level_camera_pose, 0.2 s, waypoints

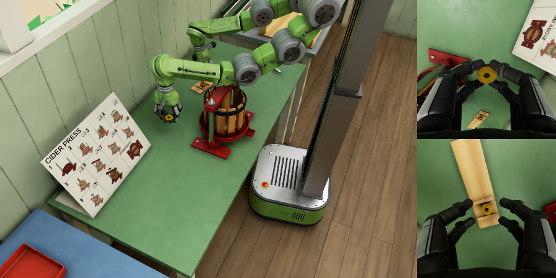R -13 1127 1532, 17 98 12, 59 0 -81, 43, tips 18 -29 146, 18 29 146, -18 29 146, -18 -29 146. L -157 1011 1056, 0 100 0, -98 0 21, 7, tips 18 12 145, 18 -11 145, -18 -11 145, -18 11 145. Base. Camera 1228, 0 73 68, 100 0 0
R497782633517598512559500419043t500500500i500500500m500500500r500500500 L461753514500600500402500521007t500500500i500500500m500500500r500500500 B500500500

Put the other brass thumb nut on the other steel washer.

R497781633516598512559500419043 L461752514500600500402500521000t499490496i501514494m501514494r501486494
